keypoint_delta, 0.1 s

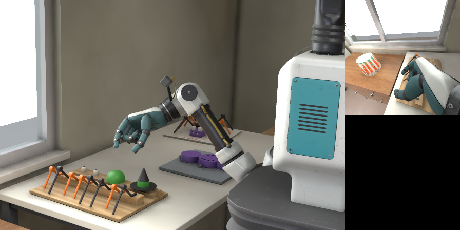R -109 465 1488, -38 70 -60, -84 1 54, 31, tips 15 14 125, 16 76 126, 6 43 74, -10 40 66, -21 39 60. Base. Camera 663, 1 24 97, 100 -3 0

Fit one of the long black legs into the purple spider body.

R498524502488499507511499492t500509500i500488500m500500500r500500500l500500500 B500500500
